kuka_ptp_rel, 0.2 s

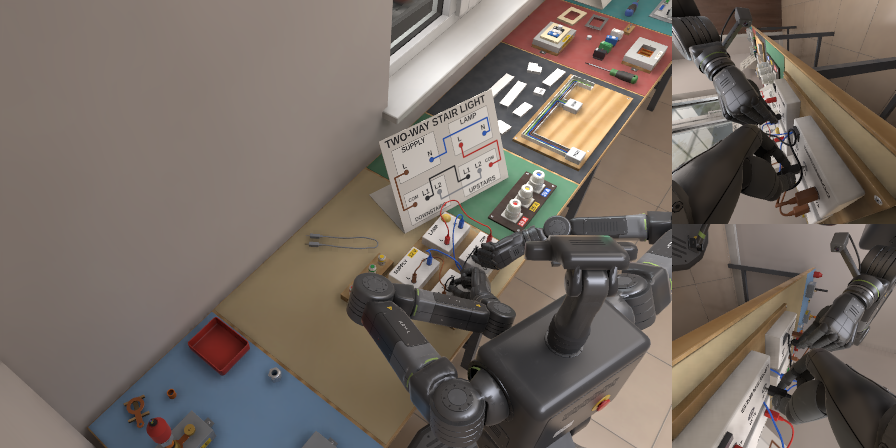R joints 59 80 -82 123 131 -18 -138, 411 -200 74, 79 31 -52, -38 92 -3, 0, tips 17 37 124, 17 58 125, 7 45 63, -10 43 56, -22 42 51. L joints 83 0 -112 124 8 -101 42, 361 -80 77, 77 31 -55, -38 92 -2, 1, tips 15 -35 125, 16 -58 126, 7 -45 63, -10 -43 56, -22 -42 51. Torso joints 273. Base. Camera -217 588 1379, 55 -30 -78, -51 -86 -3

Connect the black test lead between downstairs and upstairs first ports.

R: PTP_REL {A1 -0.89, A2 -0.46, A3 0.13, A4 -0.45, A5 0.55, A6 0.36, A7 -1.18}
L: PTP_REL {A1 -0.11, A2 -0.06, A3 -0.07, A4 -0.33, A5 -0.09, A6 0.24, A7 -0.02}
L: GRIP(0.0)
